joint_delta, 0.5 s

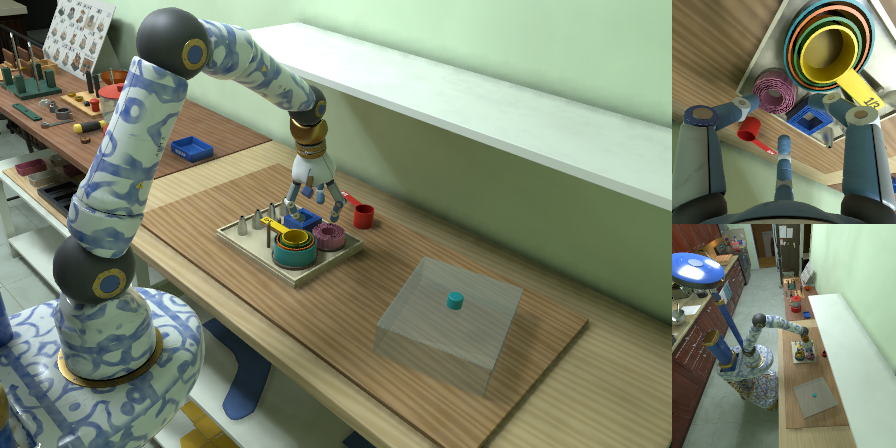R joints 6 22 10 103 -5 44 -91, 552 15 975, 19 0 -98, -13 99 -2, 63, tips 0 -40 146, 34 20 147, -34 20 146. Torso joints 516. Base. Camera -216 -694 1585, 65 55 -52, 68 -73 6

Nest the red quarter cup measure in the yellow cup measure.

R464571455450497327648501t500499500i500500500m500500500
